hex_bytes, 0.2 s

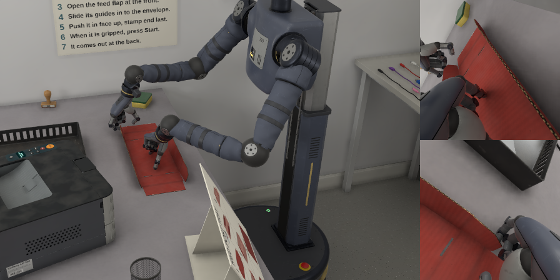R -292 1151 2016, 30 95 9, -91 31 -27, 29, tips 16 17 107, 16 77 108, 6 44 74, -10 40 66, -22 39 60. L -169 1164 1810, -26 96 -9, 27 -1 -96, 60, tips 10 3 125, 11 -101 125, 6 -45 63, -10 -44 56, -22 -42 51. Base. Camera 1176, 2 51 86, 100 -3 0

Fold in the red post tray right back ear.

8666BE83F800800800B34800800800800800800800800800800800800800800800800800800800800800855800800800800800800800800800800800800800800800800800800
